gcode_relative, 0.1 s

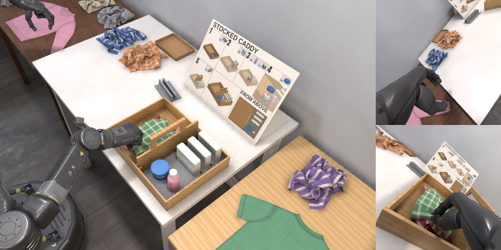R 501 -380 900, 31 1 -95, 95 0 31, 0, tips 13 38 125, 24 48 125, 6 52 126, -10 43 56, -22 42 51. L 499 335 1003, 0 0 -100, -94 34 0, 48, tips 15 -15 124, 24 -78 125, 6 -78 125, -10 -40 66, -22 -39 60. Base. Camera 200 -1038 1805, 41 51 -76, 78 -63 1

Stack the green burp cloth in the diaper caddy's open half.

T1 M100 (thumb) -2.0 -19.5 8.5
T1 M100 (index) 2.9 13.5 4.0
T1 M100 (middle) 1.0 13.0 4.5
T1 M100 (ring) 0.0 -0.5 2.1
T1 M100 (little) 0.5 -1.0 2.6
